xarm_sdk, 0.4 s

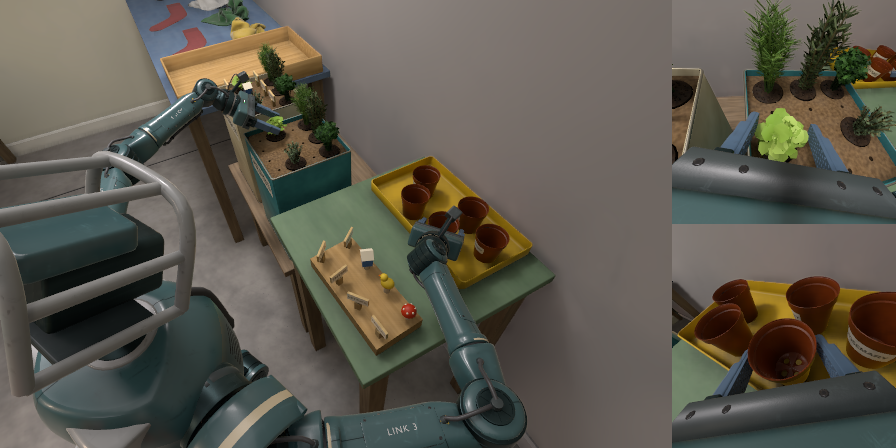R 666 -161 49, 83 24 -50, 26 -96 -3, 82. L 662 411 123, 61 -55 -57, -66 -75 0, 68. Base. Camera 61 -384 770, 48 46 -75, 65 -76 -5
right.set_servo_cartesian([666.0, -160.5, 49.1, -176.8, -59.8, 12.4])
right.set_gripper_position(631)
left.set_servo_cartesian([662.0, 411.3, 122.5, 179.7, -55.4, -41.4])
left.set_gripper_position(522)
base.move(0.0, 0.0, 0.0)

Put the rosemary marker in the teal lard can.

right.set_servo_cartesian([666.2, -160.5, 55.3, -176.8, -59.9, 12.4])
left.set_servo_cartesian([661.9, 411.3, 128.1, 179.6, -55.4, -41.4])
base.move(-0.2, 0.1, 0.0)
